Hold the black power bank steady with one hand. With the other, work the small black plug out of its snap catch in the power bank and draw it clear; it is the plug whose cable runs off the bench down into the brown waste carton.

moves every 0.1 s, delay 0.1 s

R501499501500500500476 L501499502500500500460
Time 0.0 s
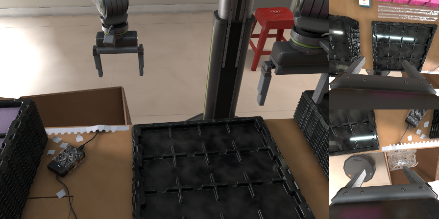C539 R466615435500600500400500495110e436559503 L564590372500600500400500495110e594562433

R496502495499503500500 L501499502500500500460
R489507486497507501500 L501499501500500500460
R481511476496511501500
R475515469495514502500
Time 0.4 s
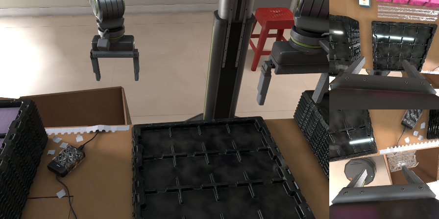C539 R461618429499600497400500505089e438563500 L564590372500600500400500495100e594562433

R473518466494515502500 L502500502500500500460
R472520465494514502500 L502500502500500500460
R472523466495513502500 L501499502500500500460
R473526466495512502500 L501499502500500500463
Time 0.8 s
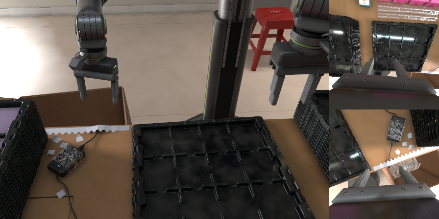C539 R448628413496599490404499527086e444573492 L564590372500600500400500495043e594562433

R473527467495510502500
R473527467495510502500
R475526469496510501500
R477523472496509501500
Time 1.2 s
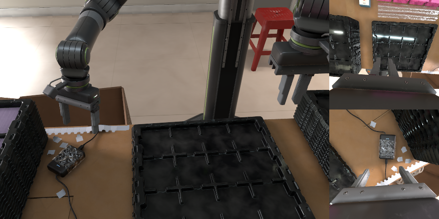C539 R436640398493599485409500542086e452580479 L564591372500600500400500495020e594562433

R481519477497507502500
R487513484497505502500
R493507491498503501500
R497501497 L501498502
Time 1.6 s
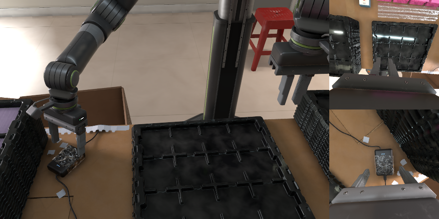C539 R429647390490598482413500549086e456581470 L564591372500600500400500495020e594562433

hold
hold
hold
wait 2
R502497502
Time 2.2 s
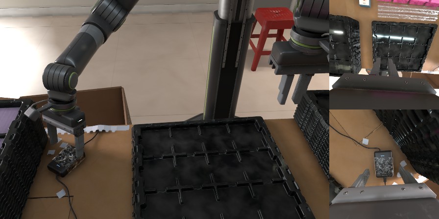C539 R429647390490598482413500549086e456581470 L564590372500600500400500495020e594562433

hold
hold
hold
R500506499
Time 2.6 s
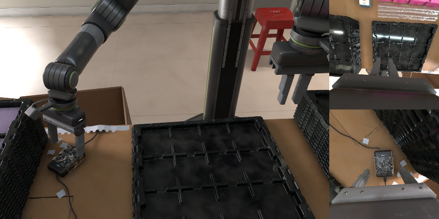C539 R429647390490598482413500549086e456581470 L564590372500600500400500495020e594562433

R499514498500501500500
R499518497
R499519496
R500515496499501501500
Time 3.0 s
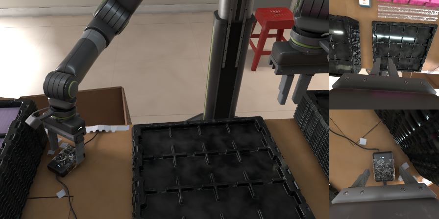C539 R428655388490598482413500550086e460582465 L564590372500600500400500495020e594562433

R500510499
R500504500
R501500501500500500500
hold
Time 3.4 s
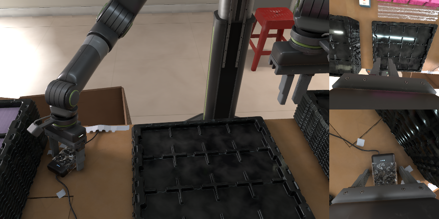C539 R428658387489598482414500551086e462582462 L564590372500600500400500495020e594562433

hold
R501498502500500500460
R501498502500500500460
R501498502500500500460
hold
R501499501500500500460
R501499501500500500460
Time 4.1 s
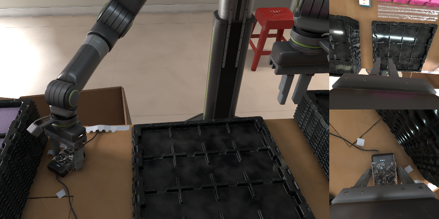C539 R428658388489598482414500551063e462582462 L564590372500600500400500495020e594562433

R501498501500500500490
R501498501500500500490
R502497501500500500490 L500501502500501501500
R505490501 L496509504501504505500
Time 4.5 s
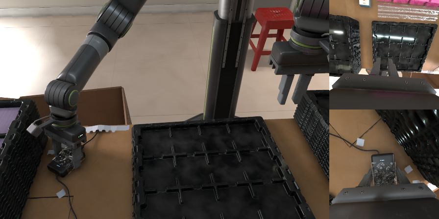C539 R428658388489598482414500551062e462582462 L564590372500600500400500495020e594562433

R510482500 L492517506503507510500
R522478498499501499500 L489521507505509513500
R536478496500502498500 L488524509505510514500
R544483494500502497500 L487523510504509515500
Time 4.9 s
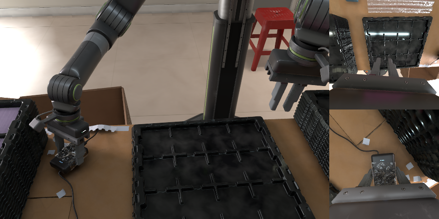C539 R435651387490598482414501552062e461584467 L559599374485599507401485506020e597566435

R548488493500503496500 L486522510504508516500
R550490494500503496500 L486520510504507517500
R550490493500502497500 L486519511504506517500
R549490493500503497500 L487517511503505517500
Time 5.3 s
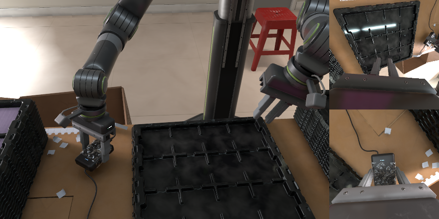C539 R456646383495598483417505555062e469590466 L553609378463591517410460516020e601571436

R550489493500503496500 L488516511503503518500
R550489494500502496500 L488514510503502518500
R549489494500503496500 L489512510502501518500
R549489493500503496500 L490511509502499518500
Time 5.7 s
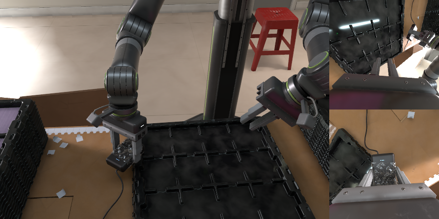C539 R478642380499599483419509558062e480595462 L547616382441577523425437518020e605577439

R549488493501503496500 L491510508502498518500
R549488494501503496500 L494508506501496518500
R549488494500503496500 L496508504501494518500
R550489494500503496500 L497507502501493517500
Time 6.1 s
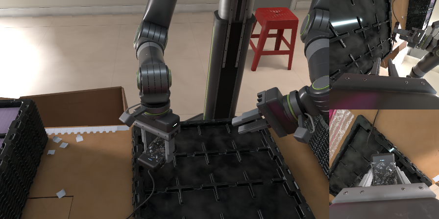C539 R500638376504599484423514562062e493597457 L543621384421557522444418513020e609583443

R549488493500503496500 L499507501501493516500
R545489494500503496500 L502507500501491515500
R539490495500502496500 L504507499502490513500
R530492497500502497500 L504506498501491511500
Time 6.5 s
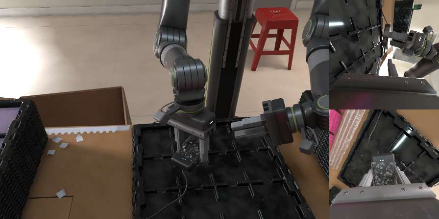C539 R520634373510598484427518566062e507598452 L542625384407536512464407505020e613587447

R522494498 L504504499501493509500
R512497500 L503502500501496505500
hold
hold
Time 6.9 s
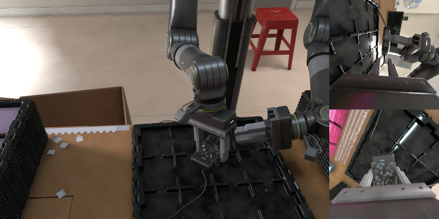C539 R528632372511598484428519567062e512597451 L544627382403526504474403500020e614589448

R500498501
hold
hold
L501497503
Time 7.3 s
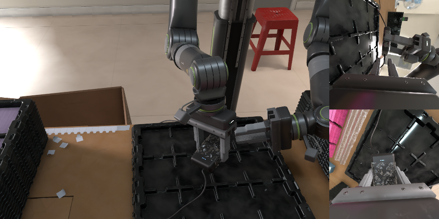C539 R528632372511598484428519567062e511597451 L543627382403526504474403501020e614589448

L501496504
L501497504
hold
hold
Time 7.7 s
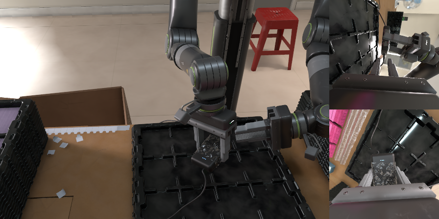C539 R528632372511598484428519567062e511597451 L544626383403526504474403501020e614590449

hold
hold
hold
hold
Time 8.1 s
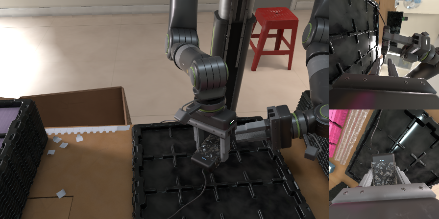C539 R528632372511598484428519567062e511597451 L543626383403526504474403501020e614590449

hold
L496500502
L491502502
L487503502
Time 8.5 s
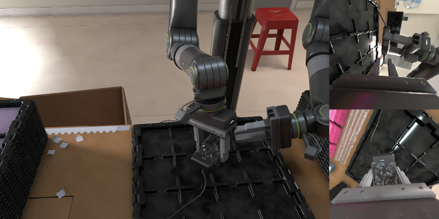C539 R528632372511598484428519567062e511597451 L542627383403526504474403501020e613588448

L487503501
L489502501500499500500
L492501502
hold
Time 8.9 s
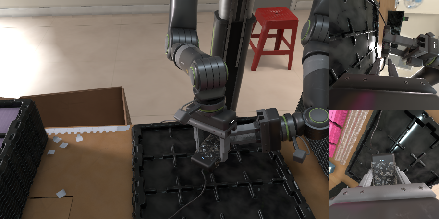C539 R528632372511598484428519567062e511597451 L536629383403526503474403500020e610585446

hold
hold
hold
hold
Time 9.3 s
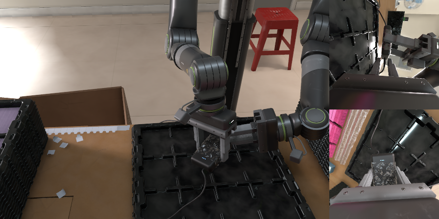C539 R528632372511598484428519567062e511597451 L536629383403526503474403500020e610585446

hold
hold
L502498502499500500480
hold
L501498502
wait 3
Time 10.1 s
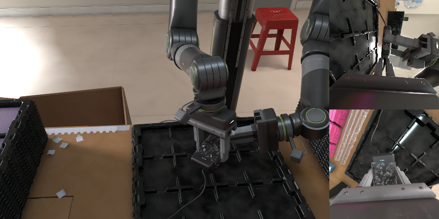C539 R528632372511598484428519567062e511597451 L536629383403526503474403501005e610585446

L502499503
L503498505
L504498506
L505498507
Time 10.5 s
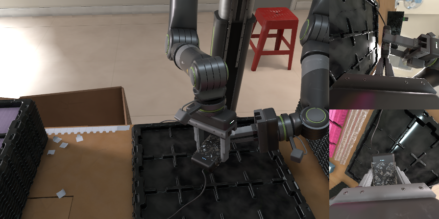C539 R528632372512598484428519567062e512597451 L536629383403526503474403501005e610587447

L505498507
L505498507
L506498508
L507498509
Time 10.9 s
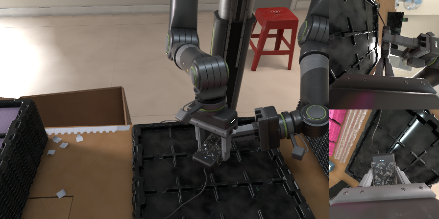C539 R529632373513598485428520567062e512597451 L537628384403526501474403501005e610589450

L507498510501502501500
L507498509
L504498505
L502498503
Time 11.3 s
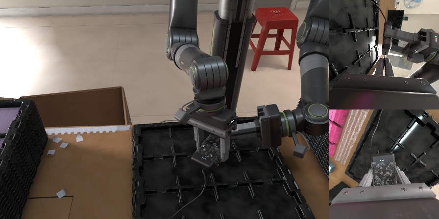C539 R528632372511598484428519567062e511597451 L539628386403525503475403501005e611591452

hold
hold
L509496511
R499499502 L516495518500500499500
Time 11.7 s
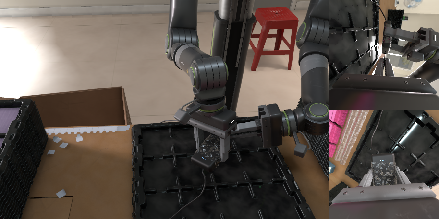C539 R528632372511598484428519567062e511597451 L539628387403525503475403501005e611593455

R491500503 L513500510502497497500
R480502505500499502500 L507507497504495495500
R466506506500498503500 L505513488505492492500
R456509507499497504500 L506516483506490490500
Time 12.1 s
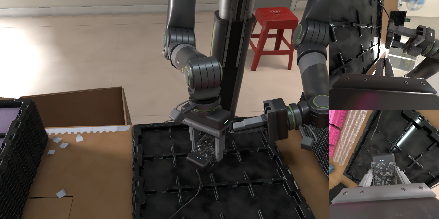C539 R522633373510598484427518566062e505598453 L544630389405532499469405495005e612596459

R453508508499497504500 L507516483507490489500
R453508509500497504500 L509516484507489489500
R454508509500497504500 L511514483505488490500
R454508509499497504500 L512513481504487490500
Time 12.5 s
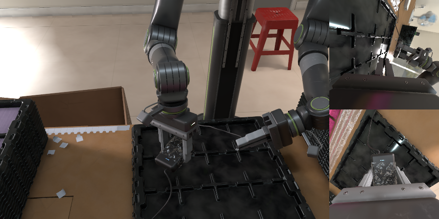C539 R500638376505599484423514562062e490597458 L547637380413547488456413479005e612594457

R454508508499497504500 L513513480504487490500
R453508508500497504500 L514512480504487491500
R453507508500497504500 L515509480503486492500
R454507509500497504500 L516508479502485492500
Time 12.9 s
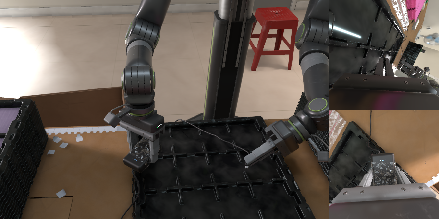C539 R479642379500599483420510559062e477593463 L553643371424560475449422464005e612593454

R454506509499498504500 L517506478501485492500
R453506508499498504500 L517504478500485493500
R453507508500497504500 L518502477498485494500
R454506508500497504500 L518500476497484494500
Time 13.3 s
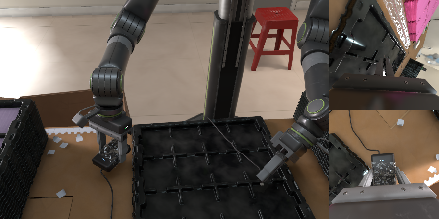C539 R457646383495598483417506555062e467588466 L560647360439569460451428452005e612591451

R454506509499498504500 L518498476496484495500
R455506509499498504500 L517499479496486496500
R460509508500498503500 L512507486497491498500
R468511506500498503500 L506515494498496499500
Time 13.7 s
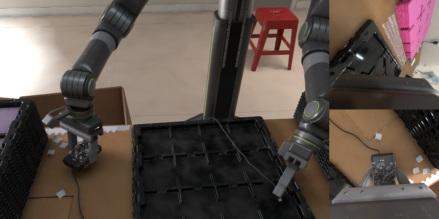C539 R437650386491598482415501552062e461583466 L567647350455570444457428445005e612588448

R479513504 L504517499
R489513503 L502512501500499500500
R496509502 L501506502
R500505502
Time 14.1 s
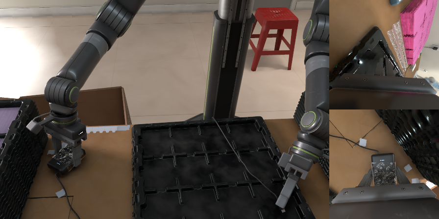C539 R428657387489598482414500551062e461582463 L568654348457569442458428445005e612584443

hold
hold
hold
hold
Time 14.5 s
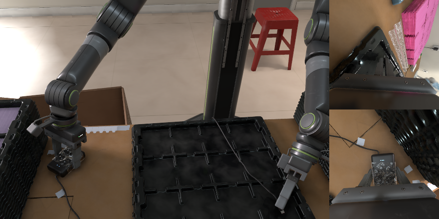C539 R428658388489598482414500551062e462582462 L568654348457569442458428445005e612584443

hold
hold
hold
hold
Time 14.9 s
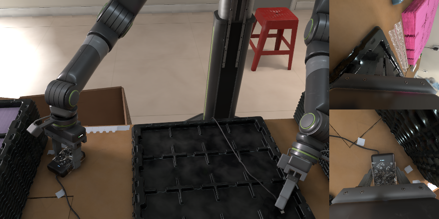C539 R428658388489598482414500551062e462582462 L568655348457569443458428445005e612584443

hold
hold
hold
hold
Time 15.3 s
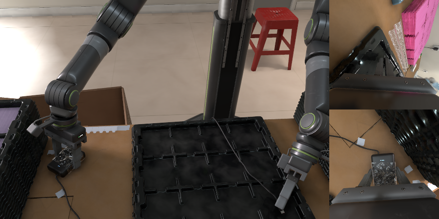C539 R428658388489598482414500551062e462582462 L568654348457569443458428445005e612584443

hold
hold
hold
hold
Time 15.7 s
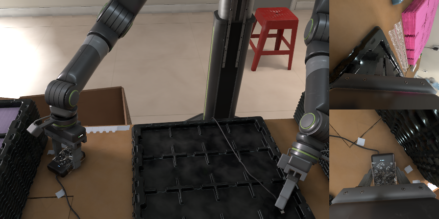C539 R428658388489598482414500551062e462582462 L568654348457569443458428445005e612584443

hold
hold
hold
R501499501500500500525 L502497503500500500515
